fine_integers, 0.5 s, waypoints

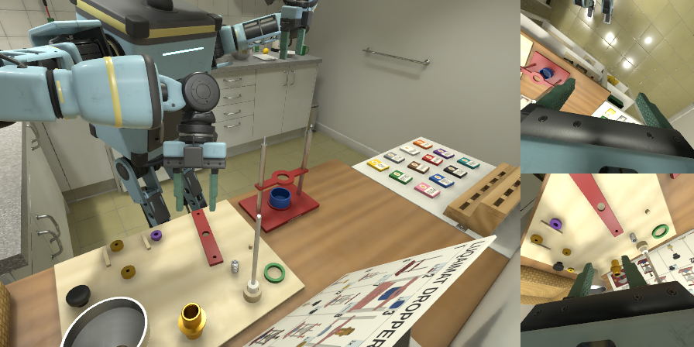R 450 -346 144, 24 -37 -90, 84 55 -1, 51. L 389 190 348, 0 0 -100, 0 100 0, 110. Base. Camera 730 -638 488, -37 74 -56, 87 49 6
44981,-34589,14416,12924,24003,-3092,5105,38942,19030,34839,39,-31414,18,11000,0,0,0

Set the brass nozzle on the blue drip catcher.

49947,-42572,15134,17941,22823,-2710,5105,38933,19015,34944,34,-31425,12,11000,3,2,-1
